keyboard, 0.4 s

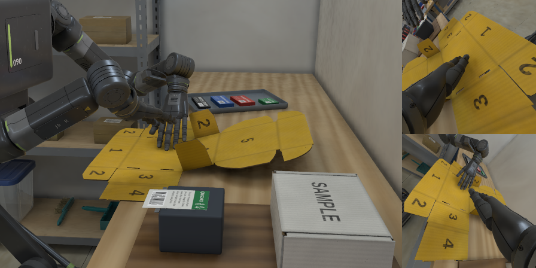R -133 386 1051, 10 99 13, 35 -16 92, 28, tips 56 104 74, 26 141 100, 5 154 102, -18 145 97, -40 123 85. L -87 483 1392, 3 100 9, 14 -9 99, 30, tips 55 -104 74, 27 -144 97, 4 -154 101, -17 -143 100, -40 -123 85. Base. Camera 1302, 0 32 95, 100 -1 0

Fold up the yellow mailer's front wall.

R> a98 f24 w11 i6 e7 l1 L> a1 r1 x15 middle 0 1 1 ring -1 -2 -2
